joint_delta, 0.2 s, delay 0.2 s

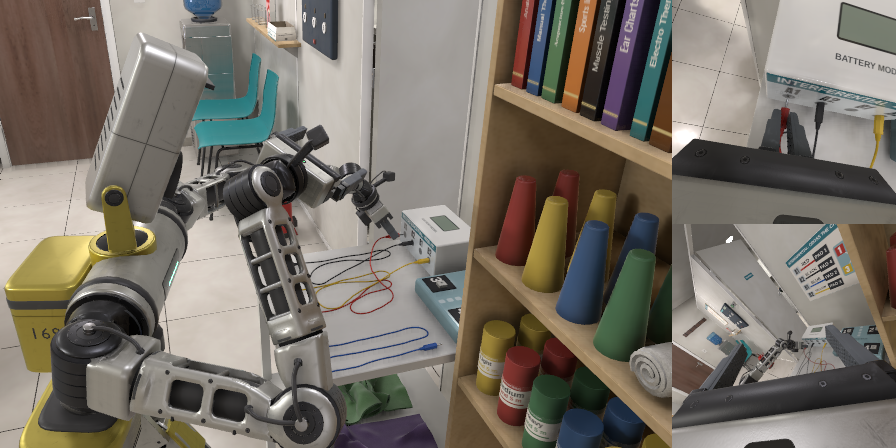R joints 81 16 -29 124 -119 74 59, 370 42 1301, 49 87 -7, 77 -47 -42, 110. L joints 57 71 -55 73 -110 57 16, 551 559 890, 55 15 -82, 27 -96 0, 10. Torso joints 359. Base. Camera 347 -863 1635, 3 89 -45, 100 -4 1

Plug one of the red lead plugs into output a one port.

R500500499499500499499500 L515474501464492506487490
